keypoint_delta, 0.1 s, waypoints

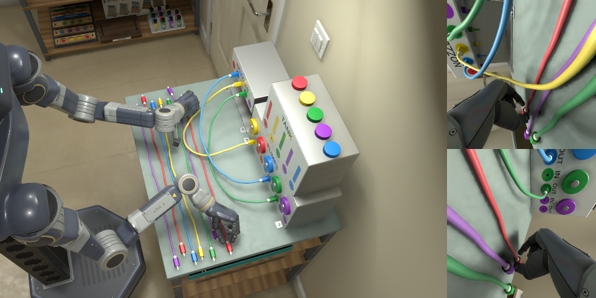R 95 1327 425, 13 64 -76, 98 1 17, 7, tips 15 31 125, 16 62 125, 6 44 74, -10 40 66, -21 39 59. L -68 1327 959, -26 64 72, -94 0 -34, 7, tips 15 -31 125, 16 -62 125, 6 -44 74, -10 -40 66, -21 -39 59. Base. Camera 2194, 5 87 50, 100 -6 0

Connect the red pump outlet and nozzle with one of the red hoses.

R499503499510501502501501501t500500500i500500500m500500500r500500500l500500500 L500503500500500499500500499t500500500i499500500m500500499r500500500l500500500 B500500500
